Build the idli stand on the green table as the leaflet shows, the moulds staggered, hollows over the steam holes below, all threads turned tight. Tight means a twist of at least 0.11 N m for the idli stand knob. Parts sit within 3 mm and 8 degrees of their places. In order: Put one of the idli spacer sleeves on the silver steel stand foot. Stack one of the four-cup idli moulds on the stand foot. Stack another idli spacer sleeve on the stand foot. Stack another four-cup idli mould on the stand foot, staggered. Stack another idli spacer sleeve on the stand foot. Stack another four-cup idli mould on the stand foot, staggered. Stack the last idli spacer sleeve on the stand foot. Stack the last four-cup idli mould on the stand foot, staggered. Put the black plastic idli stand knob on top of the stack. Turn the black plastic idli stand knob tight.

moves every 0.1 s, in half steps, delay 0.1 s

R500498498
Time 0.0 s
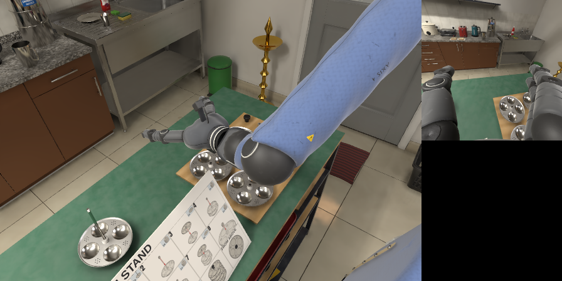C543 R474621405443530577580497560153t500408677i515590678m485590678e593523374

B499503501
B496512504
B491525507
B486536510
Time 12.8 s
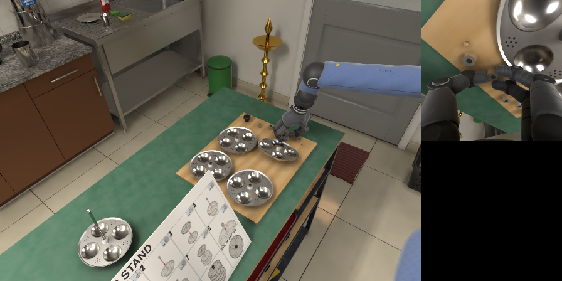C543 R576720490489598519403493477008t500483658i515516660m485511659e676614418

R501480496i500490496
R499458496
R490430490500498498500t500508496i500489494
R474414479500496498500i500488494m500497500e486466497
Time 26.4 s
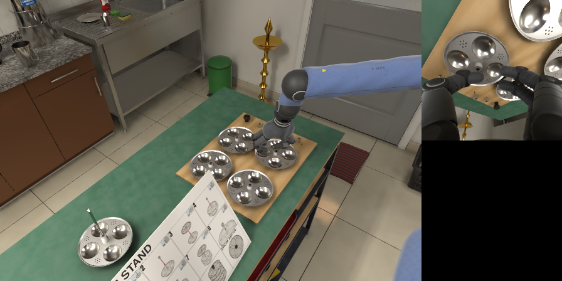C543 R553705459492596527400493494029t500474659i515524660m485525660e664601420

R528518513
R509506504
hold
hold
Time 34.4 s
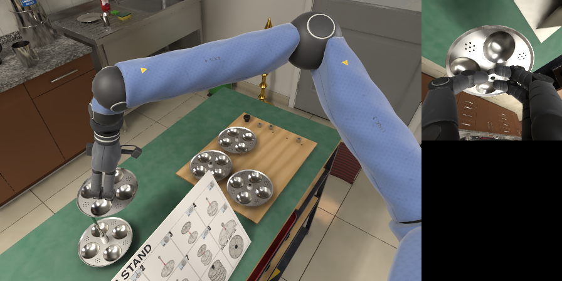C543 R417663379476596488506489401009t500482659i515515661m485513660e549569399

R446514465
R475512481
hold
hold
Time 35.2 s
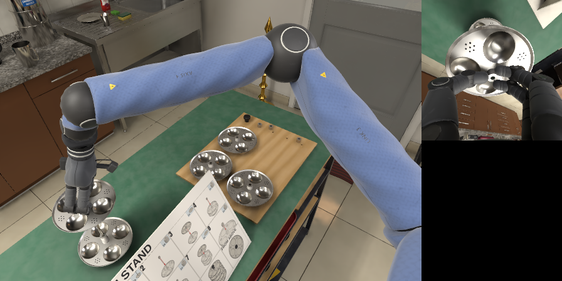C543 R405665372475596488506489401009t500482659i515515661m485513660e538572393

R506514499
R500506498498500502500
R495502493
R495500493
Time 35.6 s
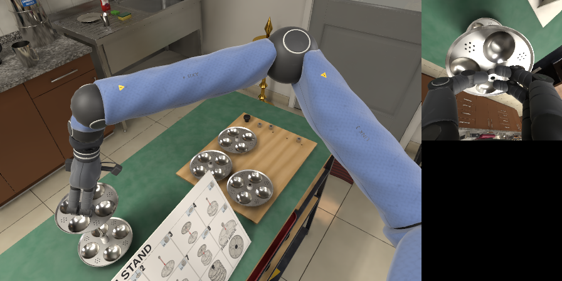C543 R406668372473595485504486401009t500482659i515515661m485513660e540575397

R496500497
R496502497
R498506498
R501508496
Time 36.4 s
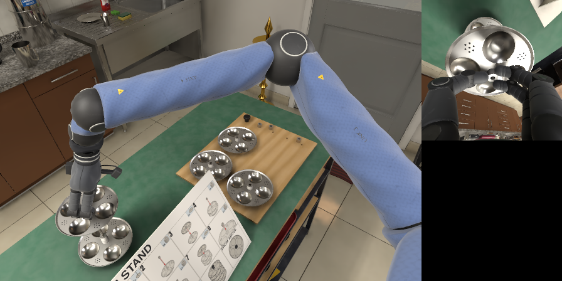C543 R405671371473595485505486401009t500482659i515514660m485513660e539577397

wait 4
R501522496
R501548496
R500566498
R498568498e487538514
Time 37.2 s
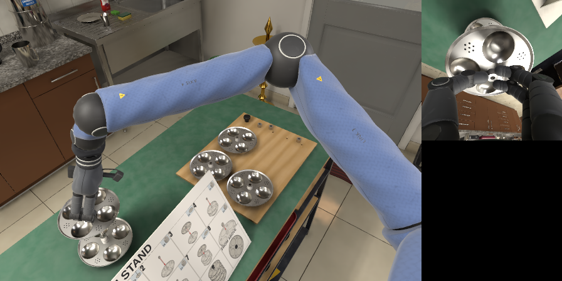C543 R406676371473595485505486401009t500482659i515514660m485513660e539579399

R501568496
R501568496
R500568498
R498568498
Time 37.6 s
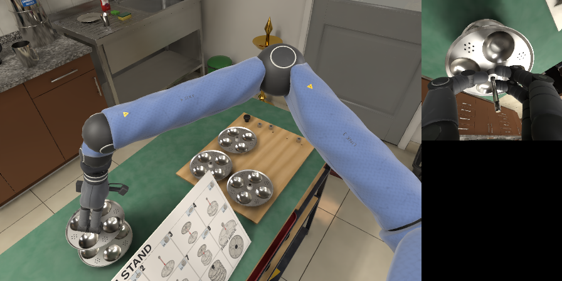C543 R406691371473595485504486401009t500482659i515514660m485513660e537587402

R498562498
R501552496e488532508
R501530496e491518502
hold
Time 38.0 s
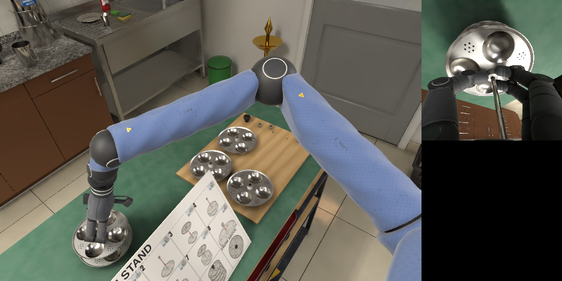C543 R406705371473595485504486401009t500482659i515514660m485513660e534595404

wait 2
Rt500510495i500487492m500494498
Rt500504498i500495497m500498499
Rt500499500i500501500m500501500
Rt500498500i500502500m500502500
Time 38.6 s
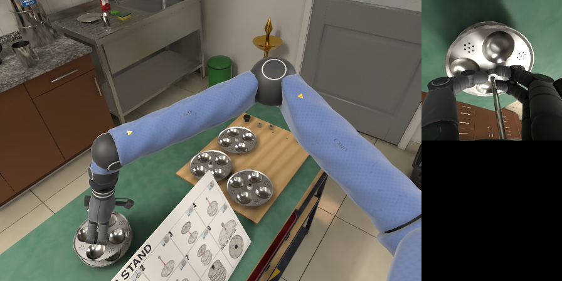C543 R406706371473595485504486401009t500482659i515514660m485513660e534595404

Rt500496500i500504500m500504500
Rt500495500i500505500m500505500
Rt500492500i500509500m500512500
Rt500495500i500507500
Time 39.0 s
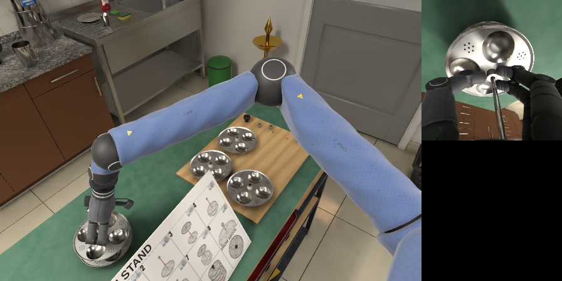C543 R406706371473595485504486401016t500478659i515518660m485516660e534596404

Rm500506500
hold
Rm500499500
Rt500501500
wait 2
R529486499
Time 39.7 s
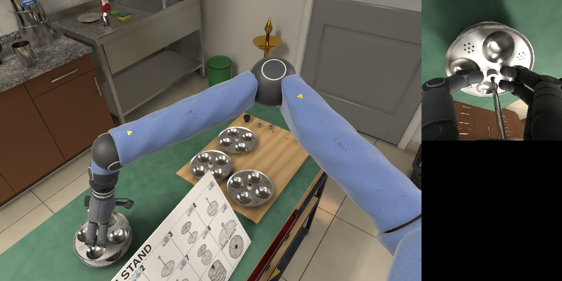C543 R406706371473595485504486401028t500474659i515525660m485525660e534596404

R557472503
R573458514
R564456528e562474526
R534462559e542478514
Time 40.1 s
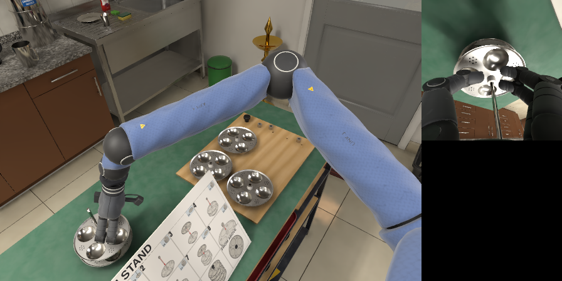C543 R415701373473595485504486401028t500474659i515525660m485524660e543592409

R504472584500502498500
R513480592502508502500
R544486588505516505500
R582494575507524507500e598502543
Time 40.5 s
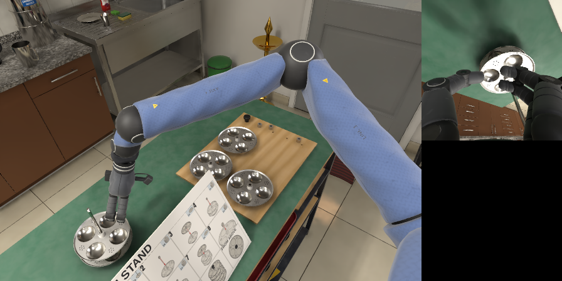C543 R420695388472595486502486401028t500474659i515525660m485524660e552589412

R597500559508526510500e610502543
R600504550508526510500e615504540
R599504547508526510500e611510535
R599506549507526507500e610514531
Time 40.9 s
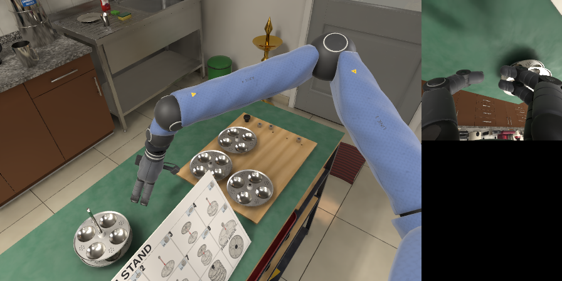C543 R439695403464593497485491402028t500474659i515525660m485524660e575589421

R600506550507526507500e609514525
R600504550508524510500e610512519
R600504550508524510500e611516515
R600504550507526507500e608518512
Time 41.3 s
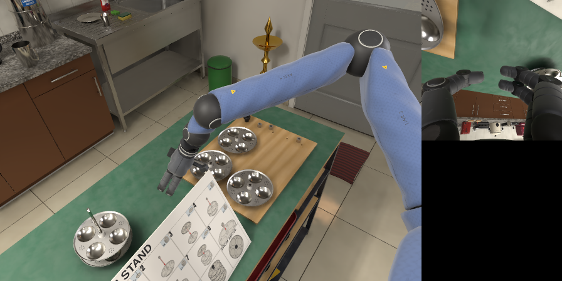C543 R460697414458590509468494406028t500474659i515525660m485524660e599591427

R599506549507526507500e604522508
R599506549509526508500e605522504
R600506550509526508500e606526500
R600504550506526509500e607526494
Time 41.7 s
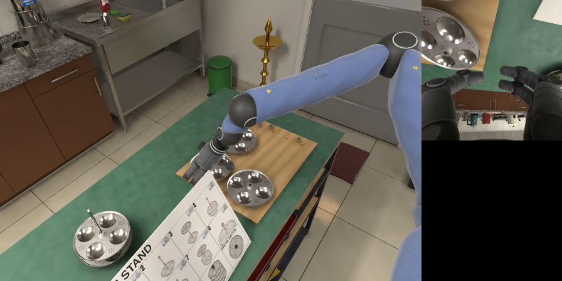C543 R481699426455587522451496413028t500474659i515525660m485524660e622594428

R599506549507526507500e605526492
R598506551501526504500e592530489
R596504551496526499500e582526487
R598506551491526494500e576518484
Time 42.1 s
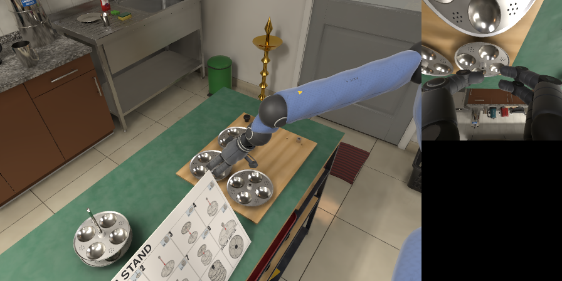C543 R502700437455583533436495424028t500474659i515525660m485524660e643599426

R598506551489526492500e568516482
R596504553487528491500e562516483
R596504553485528493500e558518483
R598504553485526491500e558518483
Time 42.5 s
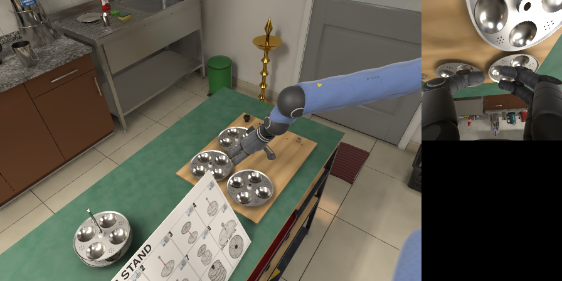C543 R523702448464587534422492438028t500474659i515525660m485524660e659603423

R598504553487526491500e554518482
R598504553487528491500e548518483
R598504553487528491500e544518484
R598504553485526491500e539518485
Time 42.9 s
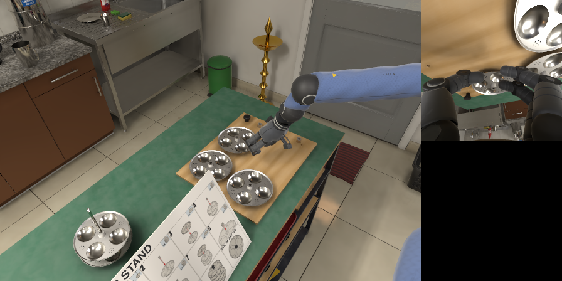C543 R544704460474592531412491454028t500474659i515525660m485524660e671607419

R596504553485526491500e535516486
R596506553487526491500e529514487
R597506555487528491500e527514489
R596510553487526491500e522516492
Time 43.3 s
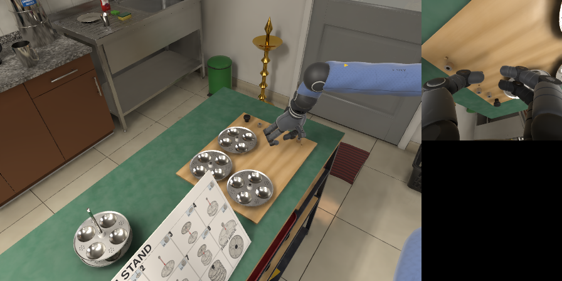C543 R565706472484596525404491473028t500474659i515525660m485524660e679610415

R592516550489522494500e518516493
R574524540493512495500
R552526528
R528518513
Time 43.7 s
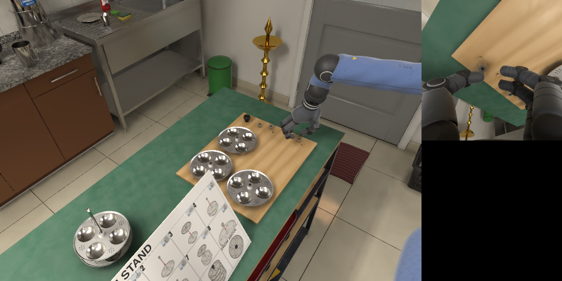C543 R584710482491598518401493488028t500474659i515525660m485524660e685613413

R511506504502502498500
hold
hold
hold
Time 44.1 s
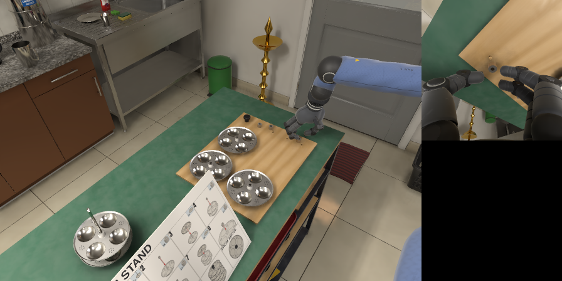C543 R588713484492598518401494489028t500474659i515525660m485524660e686615412

hold
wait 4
R498494498
hold
hold
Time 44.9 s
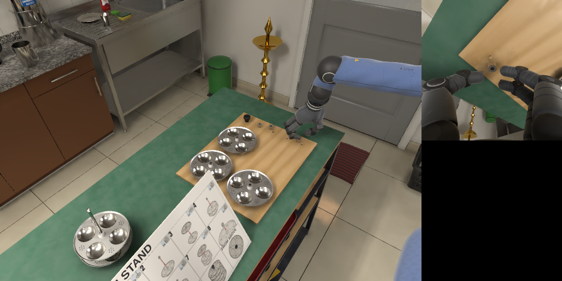C543 R588712484492598519401494489028t500474659i515525660m485524660e686615412

hold
R498516498
R498534498
R498542500
R498534498
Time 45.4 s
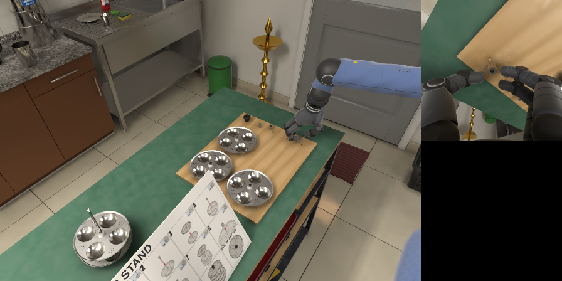C543 R588716484492598519401494489028t500474659i515525660m485524660e686616413

R499518496
R499504496
hold
hold
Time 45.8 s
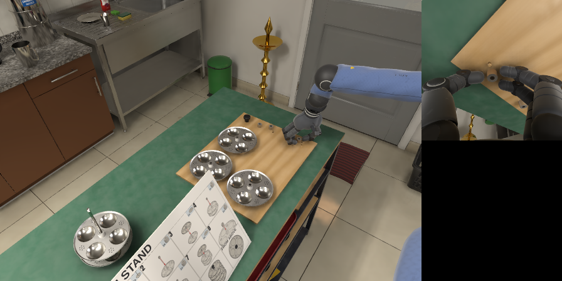C543 R587721485492598519401494489028t500474659i515524659m485524660e685618414

R500498498t500505500i500496501m500495500
R500494498
hold
Rt500503500i500495500m500495500
R501496496t500503500i500495500m500495500
